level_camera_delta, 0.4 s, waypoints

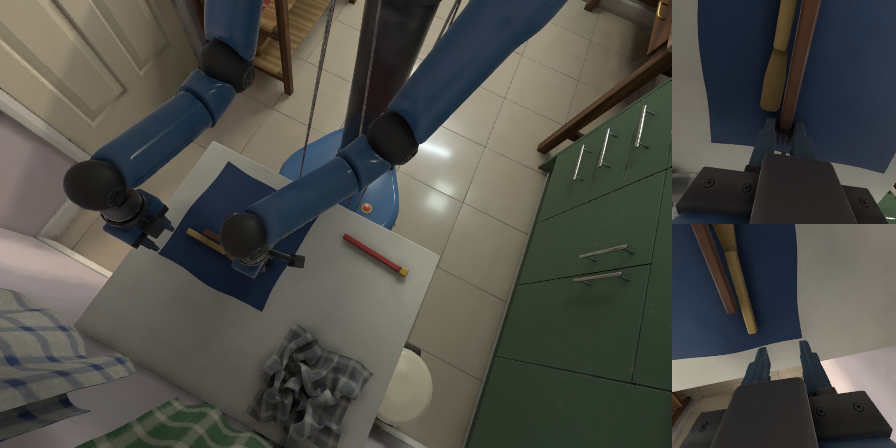R -328 668 172, -4 100 -8, -45 -9 -89, 40. L -111 715 128, 0 100 0, 44 0 90, 23. Base. Camera 1521, 8 95 30, 100 -8 0

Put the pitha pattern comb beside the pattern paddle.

R500500500 L499507499500500500477
